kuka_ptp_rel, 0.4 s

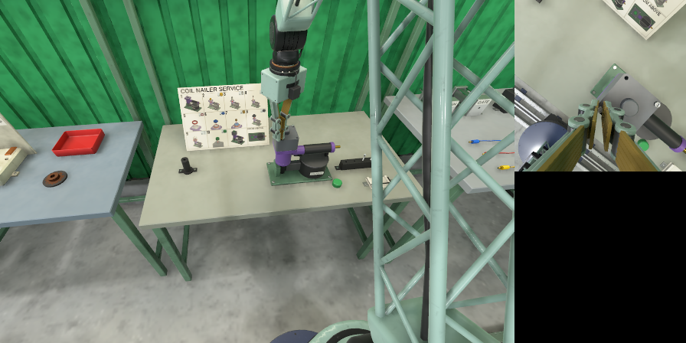R joints -2 32 109 0 39 150, 745 28 263, 0 0 -100, 52 -85 0, 7. Torso joints 146. Camera 59 200 815, 67 -9 -73, -13 -99 0

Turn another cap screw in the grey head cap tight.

GRIP(18.4)
